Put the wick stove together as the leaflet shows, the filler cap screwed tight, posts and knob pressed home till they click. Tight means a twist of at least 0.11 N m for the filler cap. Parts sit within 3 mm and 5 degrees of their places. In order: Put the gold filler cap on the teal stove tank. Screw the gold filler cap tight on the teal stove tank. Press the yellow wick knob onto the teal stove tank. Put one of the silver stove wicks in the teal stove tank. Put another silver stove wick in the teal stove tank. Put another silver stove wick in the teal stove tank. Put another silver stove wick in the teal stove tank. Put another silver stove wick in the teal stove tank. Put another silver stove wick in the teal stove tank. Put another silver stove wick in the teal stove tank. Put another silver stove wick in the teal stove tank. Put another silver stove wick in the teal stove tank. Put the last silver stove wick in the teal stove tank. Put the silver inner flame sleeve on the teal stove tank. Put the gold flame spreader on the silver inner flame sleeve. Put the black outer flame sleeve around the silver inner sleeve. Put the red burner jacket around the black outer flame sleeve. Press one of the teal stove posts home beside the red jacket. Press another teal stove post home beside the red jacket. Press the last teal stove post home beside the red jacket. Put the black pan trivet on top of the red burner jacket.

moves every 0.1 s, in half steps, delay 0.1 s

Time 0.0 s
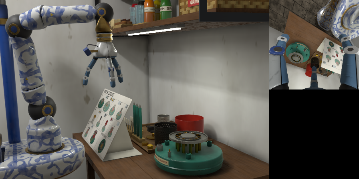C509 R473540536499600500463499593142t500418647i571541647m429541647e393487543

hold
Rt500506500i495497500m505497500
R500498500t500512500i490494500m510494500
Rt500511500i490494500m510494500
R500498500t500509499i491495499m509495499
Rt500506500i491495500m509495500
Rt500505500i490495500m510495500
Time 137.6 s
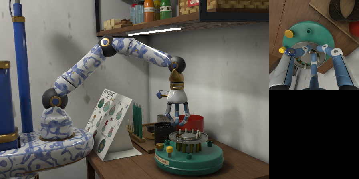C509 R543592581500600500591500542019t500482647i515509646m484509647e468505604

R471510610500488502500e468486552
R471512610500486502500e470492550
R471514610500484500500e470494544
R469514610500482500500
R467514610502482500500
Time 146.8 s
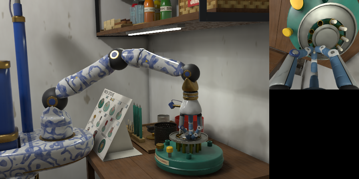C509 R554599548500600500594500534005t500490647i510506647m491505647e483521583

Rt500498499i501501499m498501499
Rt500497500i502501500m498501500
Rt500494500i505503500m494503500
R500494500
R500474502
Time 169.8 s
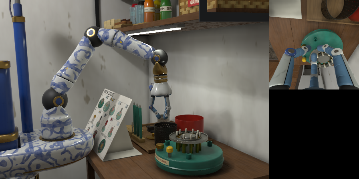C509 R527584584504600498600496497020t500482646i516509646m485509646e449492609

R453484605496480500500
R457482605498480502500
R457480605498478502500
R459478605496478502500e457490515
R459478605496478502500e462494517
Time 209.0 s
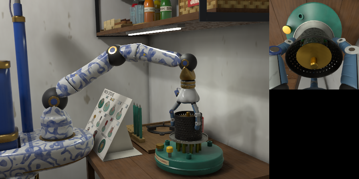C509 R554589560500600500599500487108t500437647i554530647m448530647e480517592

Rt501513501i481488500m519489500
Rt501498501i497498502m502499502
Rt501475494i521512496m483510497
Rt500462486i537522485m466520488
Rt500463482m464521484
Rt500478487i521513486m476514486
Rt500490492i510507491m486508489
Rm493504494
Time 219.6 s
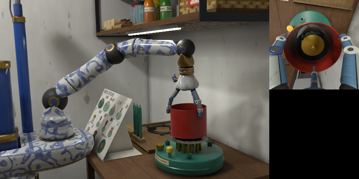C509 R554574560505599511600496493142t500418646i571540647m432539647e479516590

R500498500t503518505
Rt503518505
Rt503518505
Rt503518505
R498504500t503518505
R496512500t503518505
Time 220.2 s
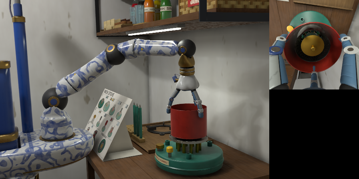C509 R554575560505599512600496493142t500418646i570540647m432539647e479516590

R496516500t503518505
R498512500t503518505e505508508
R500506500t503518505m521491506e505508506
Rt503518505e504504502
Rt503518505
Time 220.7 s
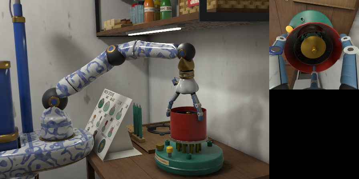C509 R554578560505599512600496493142t500419646i570540647m431540647e480517591

Rt503517505
R500502500t502513504i479487506m516493505
R500500500t501504502i493496503m505497502
R500498500500500500500t500499500i501500500m499500500
Rt500499500i501500500
Rt500499500i501500499m499501500
Rt500498500i501501499m499501500
Rt500495497i504503497m496502498
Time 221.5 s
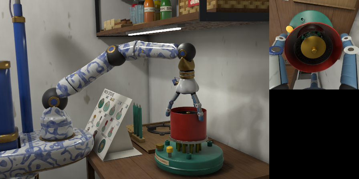C509 R554578560504599512600496493142t500415645i573542645m428542646e480517591

Rt500489493i509506493m490506493
R500498500t500489492i509505493m489506492
R500486500t500494495m493504494
R498474500t500499499
R498468500i501501499
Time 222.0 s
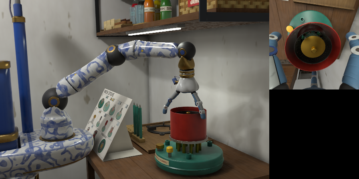C509 R554575560505599512600496493142t500404637i583547638m418548638e480516591

R500472500
R500482500
hold
hold
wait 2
R498500498498494496500t500503502i498499502m501499501
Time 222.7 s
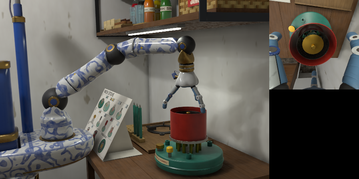C509 R554571560505599512600496493142t500405638i583548638m418548638e479516590

R494500498499488490500t500508505i493496505m506496505
R486500499497482482500t500512507i490494507m509495507
R480500500498476478500t500510506i490494507m509495507
R471496510496472478500t500508504i491495505m510494505
R464494521494472479500t500506502i491495503m511494503
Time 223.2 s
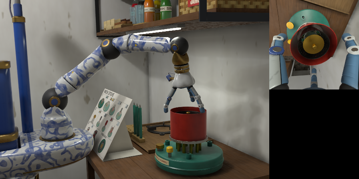C509 R551571559517598512598482508142t500417646i573542645m426543645e470505595

R455492534493480487500t500506501i491495501m510494501
R450490546496488496500t500505500i490494500m510494500
R452490552502494502500t500505499i491495499m509495499
R453490554503500506500t500509499i491495499m509495499e456474524
R453490554503504508500t500509500i490494500m510494500e460478525
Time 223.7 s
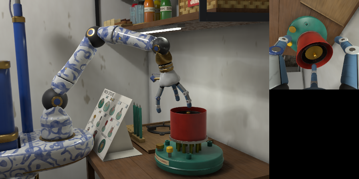C509 R539569570522597512594475522121t500427647i558533647m443533647e454494602

R455492557505504508500t500509500i490494500m511494500
R457492557505506506500t500508500i489494500m511494500
R459490559505506506500t500508500i490494500m511494500
R459490561506508504500t500509500i490494500m511494500
R461492559506508502500t500509500i490494500m510494500
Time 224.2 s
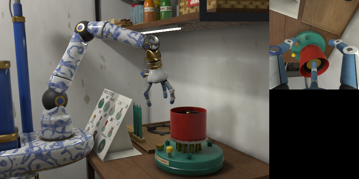C509 R527567586518597515597480516088t500441647i542525647m459524646e441488605

R461492561504510502500t500510500i490494500m510494500
R463490563504510500500t500509500i490494500m510494500e444482493
R465490563502510498500t500511500i490494500m510494500
R465490563500510498500t500512500i489494500m510494500
R467490563500510496500t500512500i495498500m504497500
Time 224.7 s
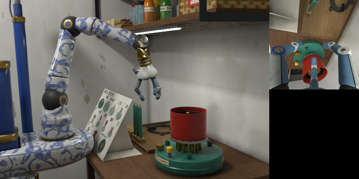C509 R517565602520597516598479507054t500457647i528516647m474515647e426482601

R469488566500510494500t500512500i495497500m504498500
R469486566498510494500t500512500m502499500
R471486566498512496500t500504499i492495498m508496498
R472484568497512494500t500518492i475486486m525486486
R473484566497512494500t500503500i501500500m499500500
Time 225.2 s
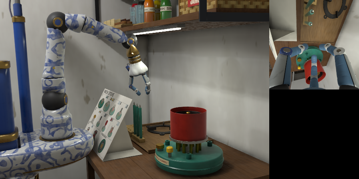C509 R509562619526596512597474498029t500473646i518510646m482510645e418480585

R475484562497512494500t500511497i491495495m509495495
R480488553498510496500t500495504i513507506m487507506
R487494531
R495498510500502500500
hold
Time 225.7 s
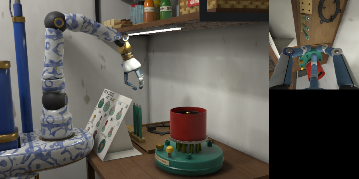C509 R504559631531595508595470491026t500478646i518510646m482510645e418480585

Rt500499500
hold
hold
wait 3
R500524498
R500548498
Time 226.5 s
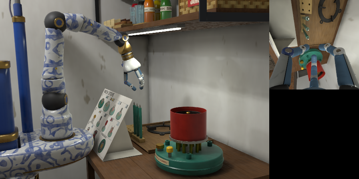C509 R504559631531595508595470491031t500476647i521512646m480512646e418480585

R502566500
R502572500
R500576500
R500574502
R500566502
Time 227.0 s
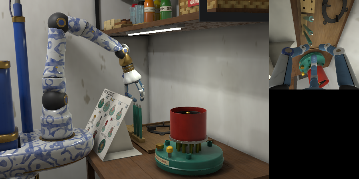C509 R504578631531595507595470491031t500476647i521512646m480512646e420481598

R500554500500498500500
R500542498e509508537
R500530500
R500516500
hold
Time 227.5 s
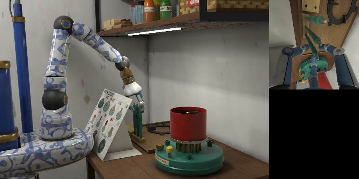C509 R504590631530595507595470491031t500476647i521512646m480512646e422483607

hold
hold
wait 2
Rt500505500i496498500m504498500
hold
Rt500505500i496498500
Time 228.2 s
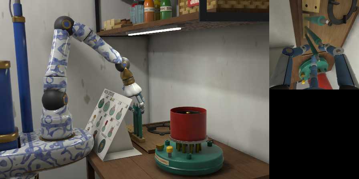C509 R504590631530595508595470491025t500480647i518510647m482510646e422483607

Rt500505500i496498500m504498500
Rt500505500i496498500m504498500
Rt500505500i496498500m504498500
Rt500505500i496498500m504498500
Rt500505500i496498500m504498500
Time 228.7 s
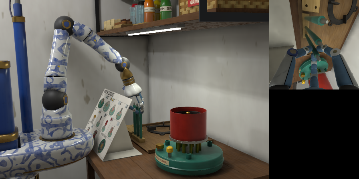C509 R504590631531595508595470491013t500487647i513508647m487508647e422483607

Rt500502499i497498499m503498499
Rt500506496i491495495m508495495
Rt500510494i486491491m513492491
Rt500511494i485491491m514492491
R500486500
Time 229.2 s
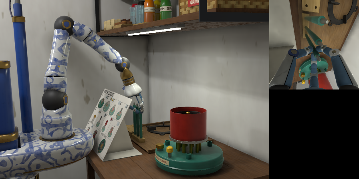C509 R504590631530595507595470491010t500489646i512507646m488507646e422483607

R500462500i486492491
R516454495500502500500
R549464488500504500500
R582484483500508500500
R598500478500512502500
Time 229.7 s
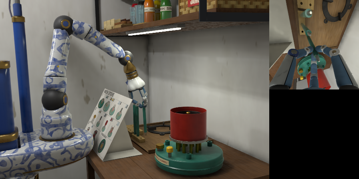C509 R514582629530595507595470489009t500489646i512506646m488506646e425484609

R607506473500516502500
R609508471500518500500
R607506467500520498500
R605502462500522498500
R604498454500524498500
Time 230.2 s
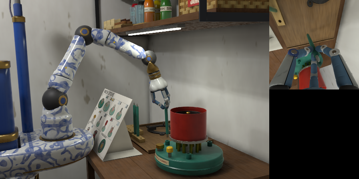C509 R542583621529596501592472473009t500489646i512506646m488506646e447496621

R601492448500524498500
R595486440500524498500
R588480433500524498500i486493492m514494492e576556484
R578474424500524498500
R569468417500522496500
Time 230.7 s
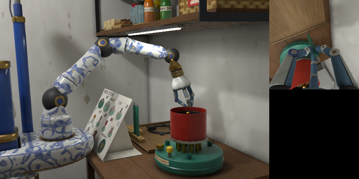C509 R566579605529596495584472453009t500489646i512506646m488507646e468511618

R556462410498522496500
R544458405498520498500
R534458402500518498500
R525460396500514498500
R514474407500510498500
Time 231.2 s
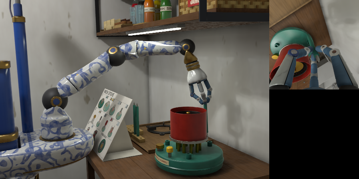C509 R578569580528595489574471440009t500489646i512506646m488507646e480519601

R506498430
R501508460
R499506482
hold
hold
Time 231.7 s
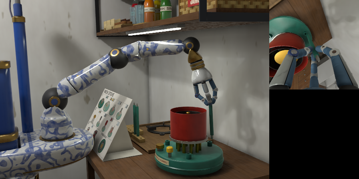C509 R578569569529595489573471438009t500489646i512506646m488507646e482521595

hold
R498504502500500504500
R496510502501500510500
R498512502501500510500
R498512502
R498512502
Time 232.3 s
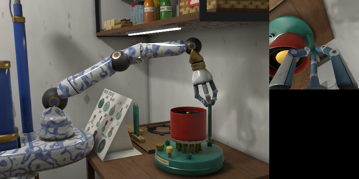C509 R578571570524597489575475438009t500489646i512506646m488507646e484524593

R500512500i486494492m514493492
R500516498
R500518500
hold
R500504500
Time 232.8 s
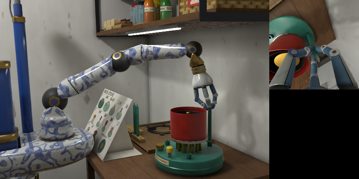C509 R578575570524597489575475438009t500489646i512507646m488507646e484524594

R500500500
hold
Rt500514492i481491488m519491488
R500506500t500525483i468483474m531483474
R500514500t500534472i459478456m541477456
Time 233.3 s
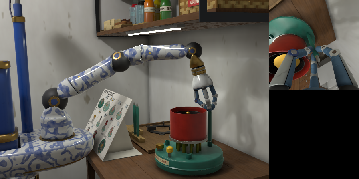C509 R578576570524597489575475438008t500490645i511507646m488506645e484524595

R500518500
R498522500t500532474i459477456
R500528500t500531476i459476456
R500532500
R502530498
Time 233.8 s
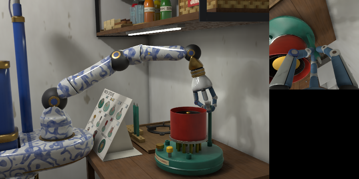C509 R577578570525596489574474439005t500495641i511509645m488503644e484523596

hold
R504526496
hold
R504524496
R504512496
R504500496
R504498496
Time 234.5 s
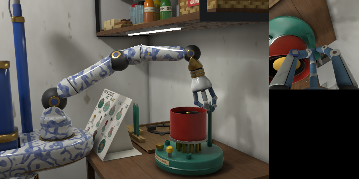C509 R577578570524596489575474439005t500495642i511509645m488503645e484524596

R502500496
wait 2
R502500496t500522484i466479470m534484471
R502498496t500508495i487492492m514494492
Rt500499500i500500501m500501500
Ri501500500m499502500
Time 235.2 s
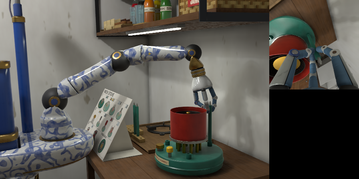C509 R577578570524597489575475439006t500494643i511509646m487501645e484524595

Rt500499499i501501499m498503500
Ri501501499
Rt500500499
R500498498m500502500
R502484498
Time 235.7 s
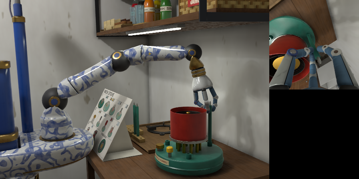C509 R578578570524597489575475438012t500491642i514510646m485503645e484524595

R502468498
R502458498t500502499i499500500
R502452496t500503499m500499500
R502452496
R500458498t500501499
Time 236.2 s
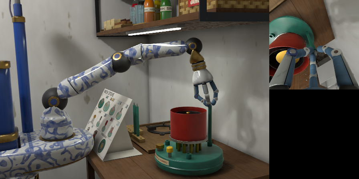C509 R578568569524597489575475438011t500491642i513510646m485504645e486526589

R500476500t500498500i500499500m500501500
R500492500t500494503i501499501m500503501
Rt500493504i502499501m500504502
Rt500493503m500504501
Rt500496502
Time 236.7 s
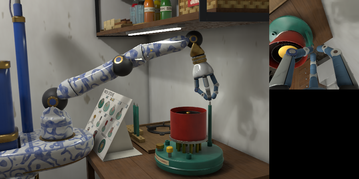C509 R578564569524597489575475438016t500486645i514509646m484507646e487528585

Rt500497501i501500500
Rt500503501i496497500m504498500
hold
Rt500505500i496497500
Rt500505500i495497500m504498500
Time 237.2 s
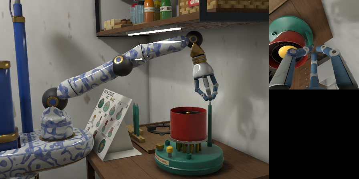C509 R578564569524597489575475438010t500487647i511506647m488506646e487528585

Rt500505500i495498500m504498500
Rt500505500i495497500m504498500
Rt500505500i495497500m504498500
Rt500505500m504498500
R500504500m505497500
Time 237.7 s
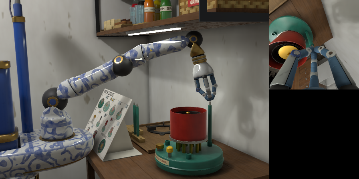C509 R578564569524597489575475438000t500493648i507504648m492504647e487528585

R500512500t500505497i493496496m506497497
R500518500t500506497
R500518500t500506497i492495496m506496496
R500520500t500507497i491494495m507495495
R502526498t500505498
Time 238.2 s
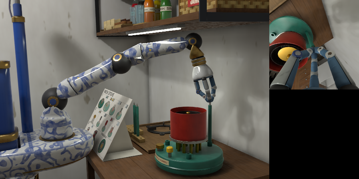C509 R578566570524596489575474438000t500497646i505504647m495504646e485525590

R504532498t500505498m507495496
R504538496
R504540496
R506540497
hold
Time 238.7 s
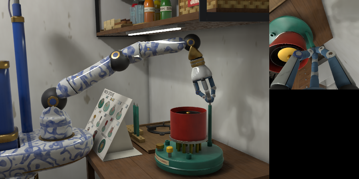C509 R577567570526596489574473439000t500499645i508505649m495507646e484523592

hold
hold
R508498495i487497494m511496495
R508478495t500506497i485496493m512495494
R502462496t500507496i483496491m514495493
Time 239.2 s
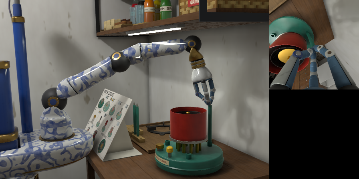C509 R578568570523597489575475438000t500495647i508499648m491501648e485526590

R494456498i485497492m514496493
R494472498t500505498i490499495m507498497
Rt500506497i488497493m508496495
Ri487496493m509495495
Rt500507496i486496492m511495494
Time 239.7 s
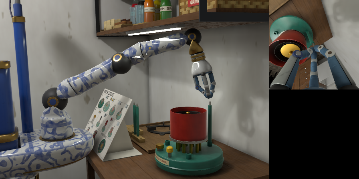C509 R577561569524597489575475438000t500496646i509502648m493504647e485526586

Rt500508495i484494491m513493492
Rt500509495i482494490m514492492
Rt500511494i480492488m516491490
R501504518t500508495i484494490m513493491
R506510547500498498500t500496498i495501495m502500496
R508518577500494496500t500483500i509509498m489507499e484482569
R504532595500488494500t500479500i513512499m485509500
R494542602498484494500t500484501
